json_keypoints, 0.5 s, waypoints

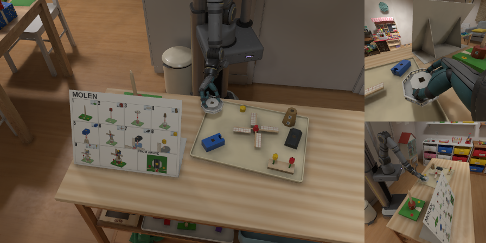R 497 -162 77, 71 23 -66, 31 -95 0, 31, tips 13 10 104, 12 69 105, 5 38 54. Base. Camera 1433 -417 1055, -66 9 -75, 18 98 -5
{"arm": {"points": [411.3, -189.4, 156.4, 489.0, -137.8, 76.7, 504.4, -186.0, 76.6], "thumb": [12.9, 10.0, 104.4], "index": [12.3, 68.9, 105.3], "middle": [5.3, 37.6, 53.5]}, "base": [0.0, 0.0, 0.000]}

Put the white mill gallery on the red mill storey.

{"arm": {"points": [346.1, -348.0, 286.3, 422.3, -297.6, 206.5, 435.8, -330.4, 206.5], "thumb": [13.9, 27.5, 101.7], "index": [13.8, 51.8, 102.6], "middle": [5.3, 37.8, 53.1]}}
